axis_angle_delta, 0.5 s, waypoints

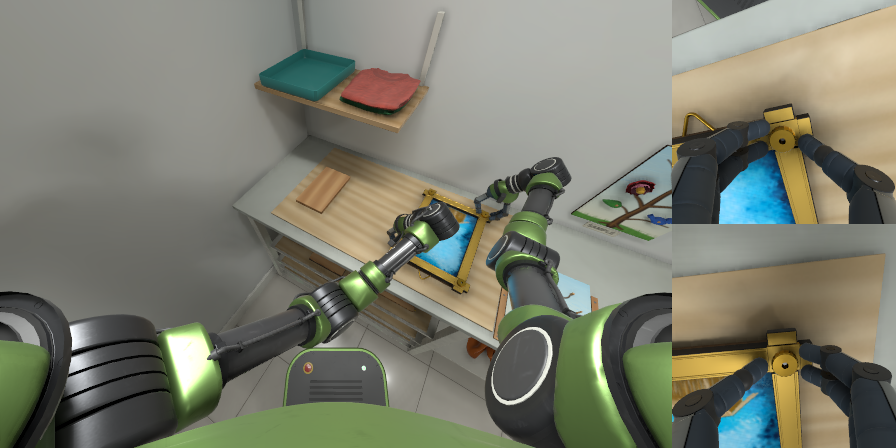R 633 -579 853, -3 -4 -100, -53 -84 5, 30, tips 0 -24 145, 12 23 146, -12 23 146. L 479 -221 853, -4 -2 -100, 79 61 -5, 27, tips 0 22 144, 12 -22 146, -12 -22 146. Base. Head 0 55. Camera 106 -4 1538, 57 0 -82, 0 -100 0

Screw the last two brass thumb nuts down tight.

right position: 0.0 0.2 0.0; rotation: 0.11 -0.05 0.99 7.3; gripper: 3.1; thumb: 0.0 0.0 0.0; index: 0.0 0.1 0.0; middle: 0.0 0.1 0.0
left position: 0.0 0.0 0.1; rotation: 0.04 -0.04 1.00 7.4; gripper: 3.1; thumb: 0.0 0.3 0.1; index: 0.0 -0.2 0.1; middle: 0.0 -0.1 0.0
base: 0.0 0.0 0.0
head: 0.0 -0.1
